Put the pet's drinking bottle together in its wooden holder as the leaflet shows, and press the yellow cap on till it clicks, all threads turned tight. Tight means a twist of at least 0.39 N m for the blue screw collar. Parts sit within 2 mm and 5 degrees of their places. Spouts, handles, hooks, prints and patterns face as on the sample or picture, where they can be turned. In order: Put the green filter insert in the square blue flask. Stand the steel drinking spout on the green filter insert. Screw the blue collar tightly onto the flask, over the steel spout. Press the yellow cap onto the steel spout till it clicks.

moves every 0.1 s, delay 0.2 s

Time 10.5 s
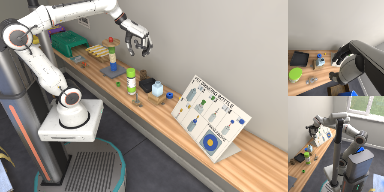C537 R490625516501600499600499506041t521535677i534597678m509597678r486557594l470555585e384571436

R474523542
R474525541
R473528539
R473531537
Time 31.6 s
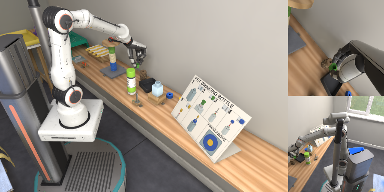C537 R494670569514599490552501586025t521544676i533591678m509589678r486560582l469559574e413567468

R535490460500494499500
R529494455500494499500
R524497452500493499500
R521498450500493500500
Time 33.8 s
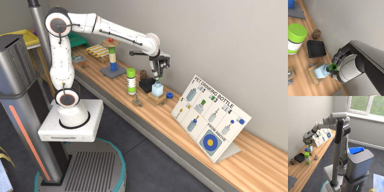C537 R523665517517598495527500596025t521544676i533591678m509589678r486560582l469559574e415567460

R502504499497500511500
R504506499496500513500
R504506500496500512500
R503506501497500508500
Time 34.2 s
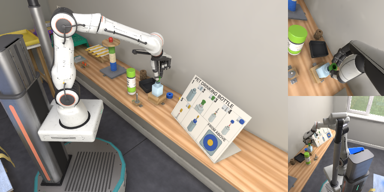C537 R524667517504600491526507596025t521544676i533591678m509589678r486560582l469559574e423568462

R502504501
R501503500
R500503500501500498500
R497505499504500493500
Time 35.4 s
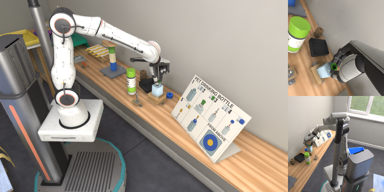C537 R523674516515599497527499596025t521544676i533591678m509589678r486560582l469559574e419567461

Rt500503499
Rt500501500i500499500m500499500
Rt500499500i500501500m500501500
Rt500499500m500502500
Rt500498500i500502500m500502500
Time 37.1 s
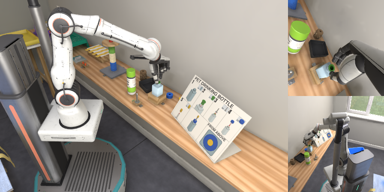C537 R522666516514599498520499598033t521540676i534594678m509594678r486556593l470556584e417567460

R462499490499482505500t500503500
R460513489499481505500m500499500
R462525489499481506500t501505499i500497499m500497499r500501497l500500497
R465532489499481506500t501500500i500499500m500499500r500500501l501500500
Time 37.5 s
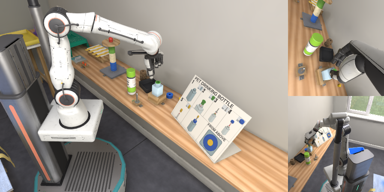C537 R508662513510600500494501600024t521543676i534588678m509588678r486557593l470556585e413566459

R471535490499483506500t500500501i500501500m499500500r500500501
R477534491499484505500m500501500l500500502
R485526493499488504500i500501500m500501500
R490517496500493503500
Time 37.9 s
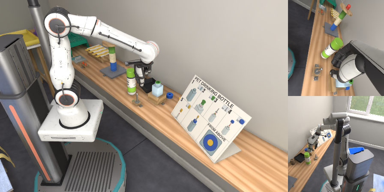C537 R494677508503600500465501594022t522544677i534588678m509588678r486557594l470556585e418567460

R495507498500497502500t500501499
R498502498
hold
hold
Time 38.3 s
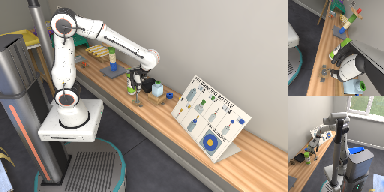C537 R491682507500600500459500591022t522545677i534588678m509588678r486557594l469556585e421568460

R500505500
R500511500
R499516499
R499519499
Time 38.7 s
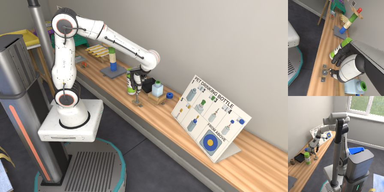C537 R491684507500600500459500591021t522545676i534588678m509588678r486557594l469556585e422568461

R500521499
R500520499
R499516499
R499512500
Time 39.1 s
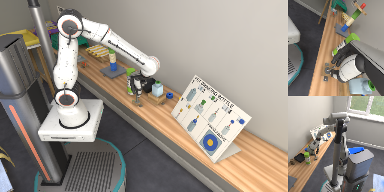C537 R491693507499600500459500591021t522545676i534588678m509588678r486557594l469556585e427569462

R499506500
hold
R499499499
Rt500502500i500497500m500498500
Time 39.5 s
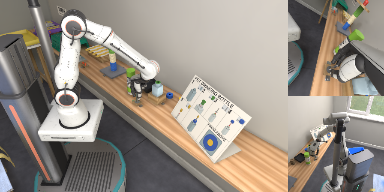C537 R491697507500600500459500591021t522545676i534588678m509588678r486557594l469556585e429570462

Rt500504500i500495500m500496500
Ri500495500m500496500
Rt500503500i500494500m500495500
Rt499503500i500494500m500495500
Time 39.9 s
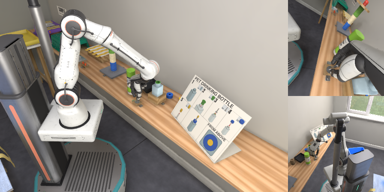C537 R491696507500600500459500591014t522549676i534584678m509584678r486557594l469556585e429570462

Rt499503500i500494500m500495500
Rt500503500i500494499m500495500
Rt500504500i500495499m500495500
Rt500499500i500499500m500495500
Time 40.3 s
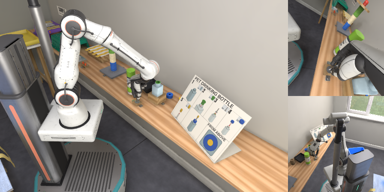C537 R491696507500600500459500591004t521552676i534576678m509577678r486557594l469556585e429570462

Rt500502499i499499499m500500499l501500499
Rt501505498i499498499m500500499r500500496l501500496
Rm500501499
Rm500499500r500500496l501500496
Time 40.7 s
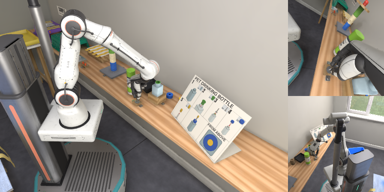C537 R491696507500600500459500591003t521552676i534576678m509576677r486557593l470556584e429570462

Rt501503500r500500496l501501497
Ri499497499r500501496l500501497
Rl500501497
R500494499t501504499i499496499m500498499r499501497l500501498
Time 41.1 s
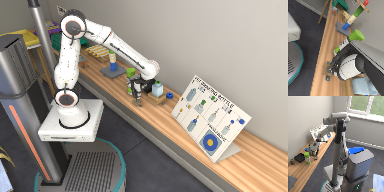C537 R491696507500600500459500591002t521553676i534576678m509576678r486557587l470557579e429570462

R500486500r499502498
R503473501t501505499l500501499
R507463502r500501499
R514457504r500501498l501500499
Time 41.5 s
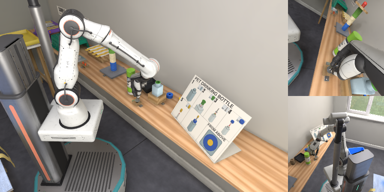C537 R491691507500600500459500591002t521553676i534575678m509576678r486559584l469558577e426569461

R520454505t501506498m499498499l501500498
R526455507r500501498
R529457508
R533462510i499496499
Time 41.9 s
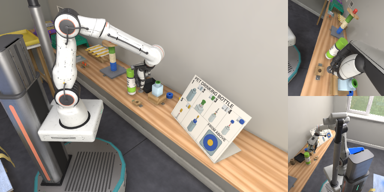C537 R500672510500600501459500591001t521554676i534576678m509576678r486560583l470558575e424568461

R537467511
R539478510
R538488509
R529497506
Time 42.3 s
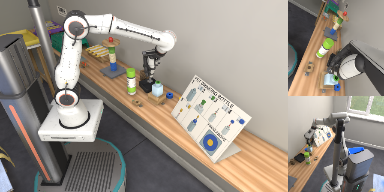C537 R515658514499600500459500591000t521554676i534576679m508576677r486560582l470558574e435572464

R518500504
R507501501
hold
hold
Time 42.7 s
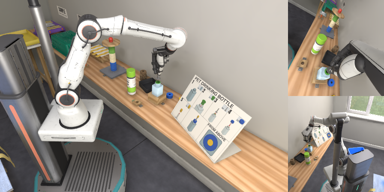C537 R524657517499600500459500591000t521554676i534576679m508576677r486560582l470558574e443575466

R499499499500500499500
R500500500499500500500
R500503502495500502500
R500506505491500505500
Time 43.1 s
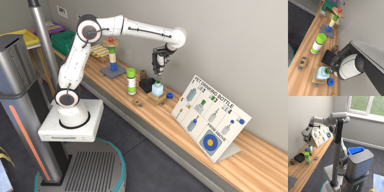C537 R524658517500600499459500591000t521554676i534576679m508576677r486560582l470558574e443575466

R501508507489500506500
R502507506489501506500
R502505504
R501504502498500501500
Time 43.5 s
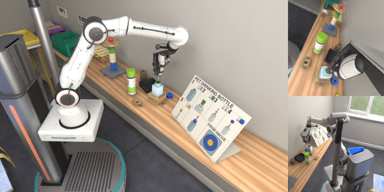C537 R524661518492598485459511590000t521554676i534576679m508576677r486560582l470558574e450580471

R499502499502500499500i499495498r500500499
R498502498504500498500
R498501495508500498500
R498502492511500497500
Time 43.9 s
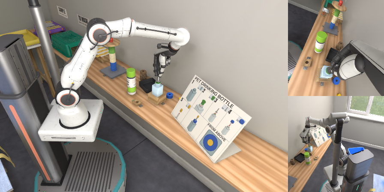C537 R525663519492599485459510591000t521554676i534575678m508576677r486560582l470558574e451580471

R498502491511500497500
R497501492509500498500
R498501496505500499500
hold
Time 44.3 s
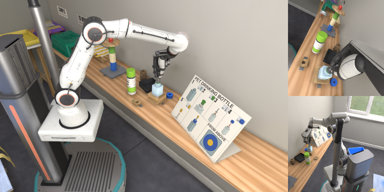C537 R524664517495600500459498591000t521554676i534575678m508576677r486560582l470558574e448578467

hold
R499499499
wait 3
Rt501504499i499498499m500499500r499500501
Rt501499500i500504500m501505500r500498503l501498503
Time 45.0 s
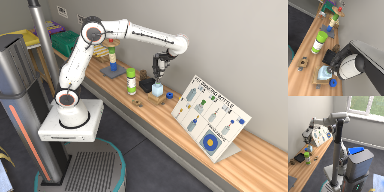C537 R524664517495600501459497591000t521554676i534575678m508576677r486560582l470558574e447577466

Rt501493501i501509500m501510501r500498509l501498508
Rt501491500i501510499m500511500r500500507l501498506
Ri500510500m500508500r500499504l500499503
Ri499505500r500500503l500500503
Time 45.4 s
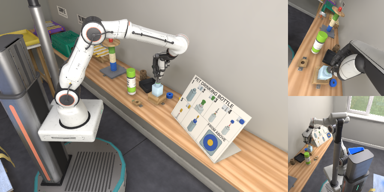C537 R524664517495600501459497591014t521548677i534583678m509585678r486558589l470556581e447577466

Rt500499500r500500503
Rr500500503
R499496499r500499502l501500501
R498491499
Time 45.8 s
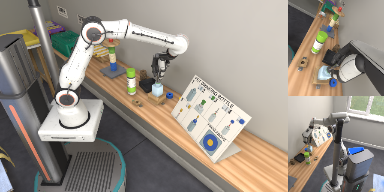C537 R524664517495600501459497591022t522545676i534588678m509588677r486558593l470556584e447577466

R499482499t500494500i500507500m500506500
R499471499500499499500t500488500i500512500m500512500
R507467501501499498500t500484500i500516500m500515500
R521470504502499495500
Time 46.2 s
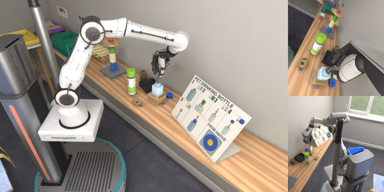C537 R524657517496600501458497591034t521539676i533594678m509594677r486557594l470555584e446577466

R534485507502498494500i500505500
R539505509502498494500
R535526509503498493500
R525539507503498493500
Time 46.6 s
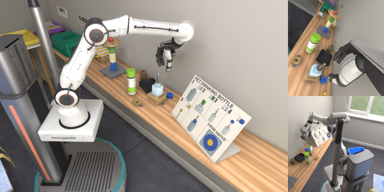C537 R537650520503600504456498590056t521528676i534605678m509605677r486557594l470555584e454581467

R513546505503498493500
R505549504503498492500
R499550503502498492500
R497550503502499493500
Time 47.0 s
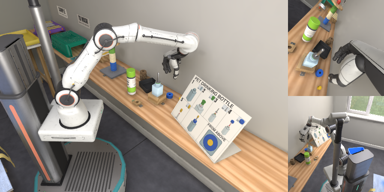C537 R545669523512599508453498588056t521528676i534605678m509605677r486557594l470555584e458585469

R497548504502499495500
R498543504502499496500
R499534504502499496500
R500522503
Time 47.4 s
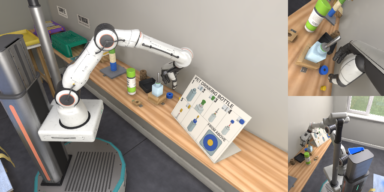C537 R545689525518598510452500588056t521528676i534605678m509605677r486557594l470555584e460587470

R500511501
R499504500
R499500499
hold
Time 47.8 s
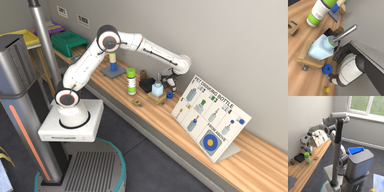C537 R545696526520597512451500587056t521528676i534605678m509605677r486557594l470555584e462588470

hold
hold
R499505500
R500511500
R500517500
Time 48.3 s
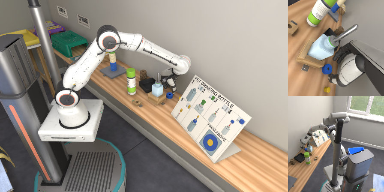C537 R545697526521597512451500587056t521528676i534605678m509605677r486557594l470555584e462588470

R500519499
R499517499
R499513499
R499506499
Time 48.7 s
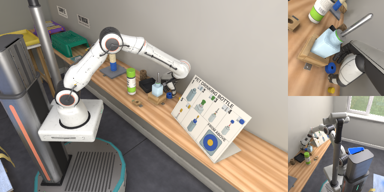C537 R545705526520597512451500587056t521528676i534605678m509605677r486557594l470555584e465591471

R499501499500500499500
hold
Rt500504500i500498500m500498500
Rt500506500i500496500m500496500
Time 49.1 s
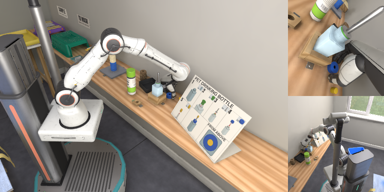C537 R545707526521597512451500587056t521528676i534605678m509605677r486557594l470555584e465591471

Ri500496500
Rt500504500i500496500m500496500
Rt500503500i500496500m500496500
Rt500503500i500496500m500496500
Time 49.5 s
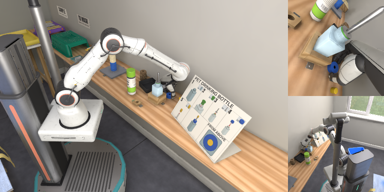C537 R545707526521597512451500587044t522534676i533600678m509600677r486557594l470555584e465591471

Rt500503500i500496500m500496500
Rt500499500i500501500m500496500
Rm500496500
Rt500504500i500498500m500499500
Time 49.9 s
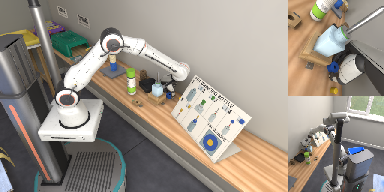C537 R545707526521597512451500587041t522535677i534598678m509596678r486557594l470555584e465591471

Rt501513498i499494499m500498499r500501497l500500498
Rt501520496i499491499m500495498r500500496l501500496
Rt501516496i499492498r500500496
Rt501516496i499490498m499492497r500500496l501501496
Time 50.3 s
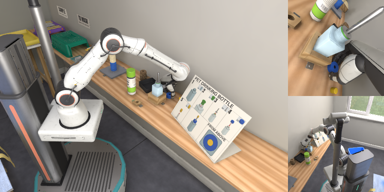C537 R545706526521597512451500587038t521537677i533597678m509596678r486557591l470556582e465591471

Rm499491497r500500496l501501496
Rr500500496
Rt502517496r500501496l500501497
R499498500r499501496l500501497
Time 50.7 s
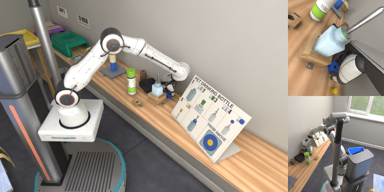C537 R545707526521597512451500587037t521537676i534596678m509595678r486557586l471556577e465591471

R499493500t502518496i499490498r499501496l500501497
R499485499r499501497l500501497
R499472498500498500500m500491497r500502498
R498461497500497500500
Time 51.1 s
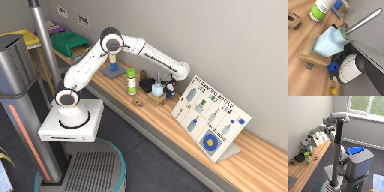C537 R545704527521597512451500587037t521537677i534596678m509595678r486558582l470558574e464590471

R496452496500497500500r500502499l500501499
R495448494500497500500
R494447494t502519495r499502499
R493446494500498501500
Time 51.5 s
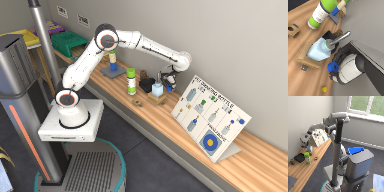C537 R544685525521597513447500585037t521537677i534596678m509595677r486560580l469559572e458585469

R491446494500498501500
R488447493500498501500
R481450493
R475455492499499501500
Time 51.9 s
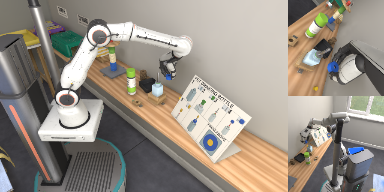C537 R540662523521597514445500583037t521537676i534596678m509595678r485561580l469559572e450579467

R468470489
R465486487500499501500
R472497489
R481500492
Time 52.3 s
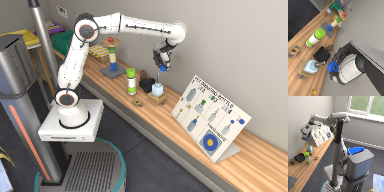C537 R527649518521597514444500583037t521537676i534596678m509595678r485561580l469559572e437573464

R491501495
hold
R499500499
hold
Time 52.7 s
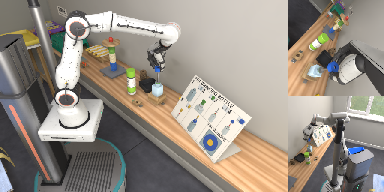C537 R523650517520597514444500583037t521537676i534596678m509595678r485561580l469559572e433571463

R499500500
R500503500
R500508500499500501500
R500513500
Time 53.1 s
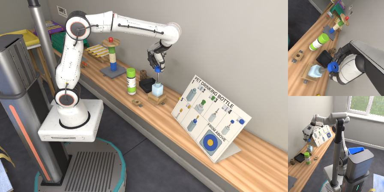C537 R523650517520597514444500583037t521537676i534596678m509595678r485561580l469559572e434571463

R499516500
R499517499
R499518498
R499521498
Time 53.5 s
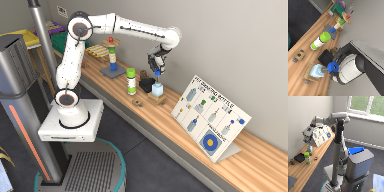C537 R523657517518597513444500583037t521537676i534596678m509595678r485561580l469559572e436572463

R499523499
R499520499
R499514499
R499511499
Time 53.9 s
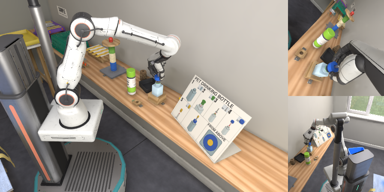C537 R523668517518597513444500583037t521537676i534596678m509595678r485561580l469559572e438573464

R499510499
R499509499
R499507499
R499504499
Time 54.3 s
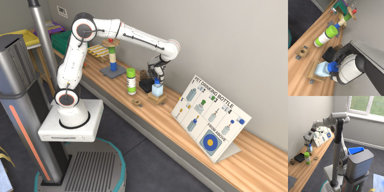C537 R523672517519597513444500583037t521537676i534596678m509595677r485561580l469559572e439573464

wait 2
R500502499t502510498i499495499m500496499
R500501500t500501500i500500501m500499500
R500501500498500502500t500499500i500501500m500501500
R501501500496500505500t500499500i500502500m500502500
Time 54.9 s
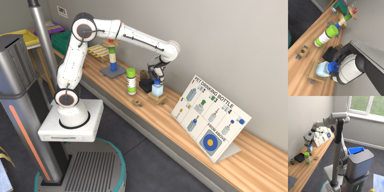C537 R523672517519597513444499583038t521536676i534596678m509595677r485561580l469559572e439573464

R502501501494500509500t500498500m500502500
R503501501492500511500t500498500i500503500m500503500
R502501501493500510500t500492500i500507500m500509500r500497504l501498504
R501500501494499508500t500504500i500495500m500498501r500496514l501496513
